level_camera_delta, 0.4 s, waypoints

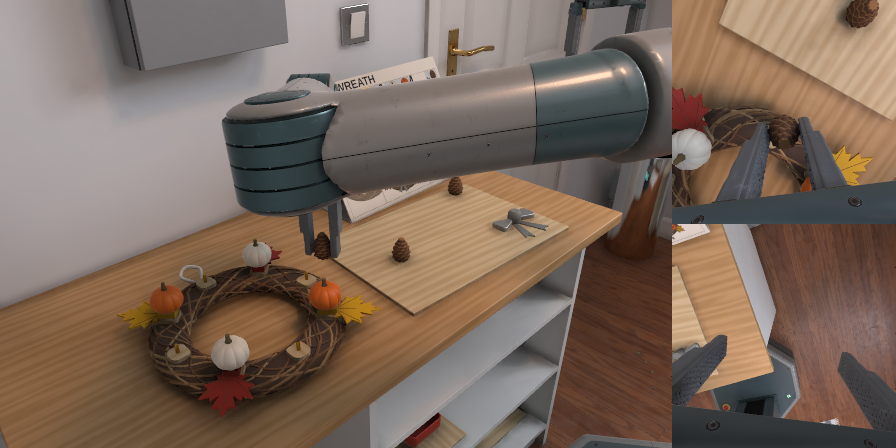R 553 295 1198, 1 100 0, 97 0 26, 128. L -45 485 793, 1 100 0, 96 -1 -28, 34. Base. Camera 576, -2 49 87, 100 5 0

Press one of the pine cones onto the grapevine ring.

R500500500500500500500 L469506482500500501483 B500500500
